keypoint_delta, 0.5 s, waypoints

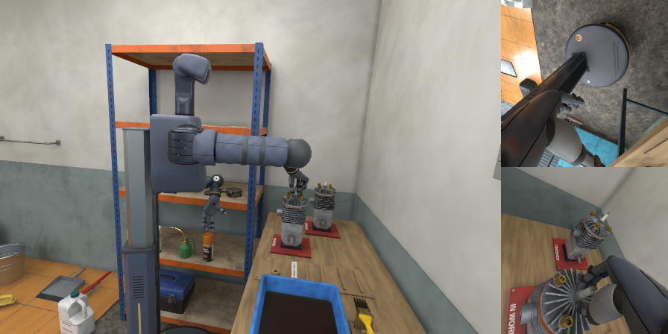R 232 328 1130, 0 100 3, 74 -1 67, 14, tips 13 33 124, 24 62 125, 6 62 124, -10 42 56, -22 42 51. L -133 483 1113, 42 40 -81, 60 -80 -9, 96, tips 15 12 123, 21 -106 124, 4 -106 125, -13 -107 122, -28 -104 102. Base. Camera 602, 1 18 98, 100 -5 0

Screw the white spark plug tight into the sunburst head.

R498499503507499528496501471t505512497i499492497m499496499r500500500l501499501 L499500501500500499501500499 B500500500
